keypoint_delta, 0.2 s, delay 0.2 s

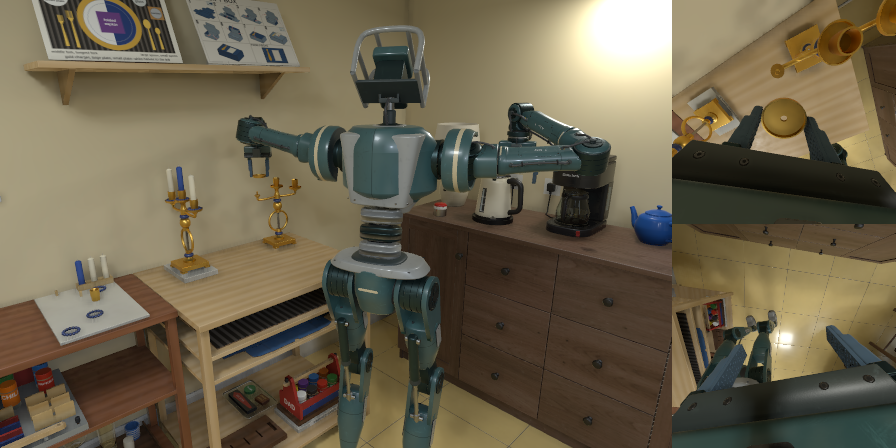R 578 287 1460, 0 100 0, 89 0 -45, 110. L -335 343 1929, 0 100 0, 100 0 0, 58. Base. Camera 696, 0 28 96, 100 2 0

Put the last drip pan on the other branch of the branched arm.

R500500500 L483509520489499501512500501 B500500500
